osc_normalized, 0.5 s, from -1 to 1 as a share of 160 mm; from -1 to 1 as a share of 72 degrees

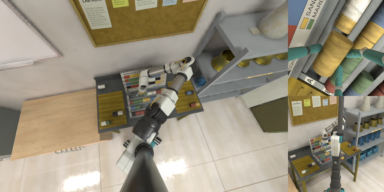R 283 -424 105, 13 -1 -99, -71 70 -10, 41, tips 0 -35 199, 16 16 198, -17 16 197. Base. Head -57 68. Camera 4 -61 1182, 20 -31 -93, -84 -55 0

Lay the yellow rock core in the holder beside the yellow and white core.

[0.036, -0.011, -0.261, 0.000, 0.000, 0.000, 0.70, 0.000, 0.000, 0.000, 0.009, -0.002, -0.001, 0.000, 0.000, 0.000, 0.000, 0.000, 0.000, 0.000, 0.000]
